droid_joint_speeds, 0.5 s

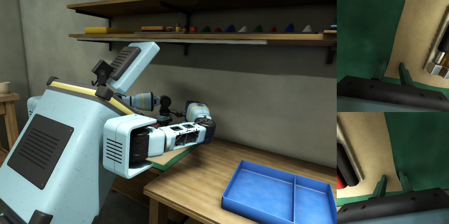R joints 122 24 -81 67 88 -95 -47, 640 -159 13, -3 6 -100, 100 0 -3, 34. L joints 126 0 -88 47 93 -91 -43, 643 10 14, -4 -6 -100, -100 0 4, 34. Torso joints 271. Base. Camera -428 -712 513, 81 53 -27, 56 -83 5

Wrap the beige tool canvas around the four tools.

[-0.01, 0.04, 0.01, 0.11, 0.00, 0.00, 0.07, 0.91, 0.00, 0.06, 0.01, 0.14, 0.00, 0.00, 0.07, 0.91, 0.000, 0.000, 0.000, 0.000]
